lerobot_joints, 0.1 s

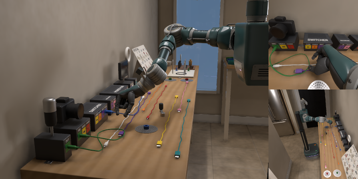R joints 94 36 -121 113 -153 58 -37, 569 -27 75, 23 45 -86, 90 -45 1, 13, tips 15 27 125, 15 66 125, 6 43 74, -10 40 66, -22 39 59. Torso joints 734. Base. Camera 345 1136 454, 14 -96 -23, -99 -14 -2
{"j1.pos": 94.3, "j2.pos": 36.0, "j3.pos": -120.8, "j4.pos": 113.2, "j5.pos": -152.7, "j6.pos": 58.4, "j7.pos": -36.6, "grip.pos": 13, "thumb_x.pos": 14.7, "thumb_y.pos": 27.0, "thumb_z.pos": 124.6, "index_x.pos": 15.4, "index_y.pos": 66.5, "index_z.pos": 125.2, "middle_x.pos": 6.3, "middle_y.pos": 43.3, "middle_z.pos": 74.0, "ring_x.pos": -9.8, "ring_y.pos": 40.1, "ring_z.pos": 66.0, "little_x.pos": -21.5, "little_y.pos": 38.9, "little_z.pos": 59.3, "t1.pos": 733.7, "forward.pos": 0.0, "left.pos": 0.0, "turn_left.pos": 0.0}

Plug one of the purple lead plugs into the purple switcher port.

{"j1.pos": 92.8, "j2.pos": 38.0, "j3.pos": -121.9, "j4.pos": 110.1, "j5.pos": -155.9, "j6.pos": 43.0, "j7.pos": -46.7, "grip.pos": 14, "thumb_x.pos": 14.9, "thumb_y.pos": 27.0, "thumb_z.pos": 124.7, "index_x.pos": 15.3, "index_y.pos": 66.1, "index_z.pos": 125.1, "middle_x.pos": 6.2, "middle_y.pos": 43.7, "middle_z.pos": 73.4, "ring_x.pos": -9.9, "ring_y.pos": 40.2, "ring_z.pos": 65.8, "little_x.pos": -21.3, "little_y.pos": 38.9, "little_z.pos": 59.4, "t1.pos": 736.1, "forward.pos": 0.2, "left.pos": 0.0, "turn_left.pos": 0.0}
